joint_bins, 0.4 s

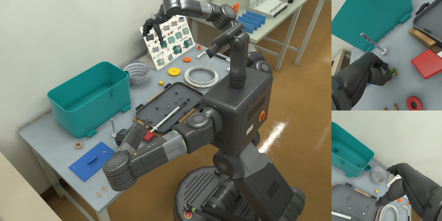R joints 125 22 -80 85 -100 95 -119, 551 -57 1127, 0 0 -100, 100 0 0, 96, tips 15 -12 123, 21 106 124, 4 106 125, -13 107 122, -28 104 102. L joints 85 74 -107 128 29 -55 78, 421 291 726, -1 0 -100, -100 -1 1, 0, tips 15 -37 124, 16 -57 125, 6 -44 70, -10 -40 61, -21 -39 55. Torso joints 194. Base. Camera -299 823 1848, 46 -53 -71, -75 -66 0

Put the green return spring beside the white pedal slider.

128 128 128 128 128 128 128 255 128 128 128 128 128 128 128 128 128 128 128 128 128 128 128 151 115 130 147 148 97 134 0 128 128 128 128 128 128 128 128 126 128 127 125 127 128 126 128 128 128 128
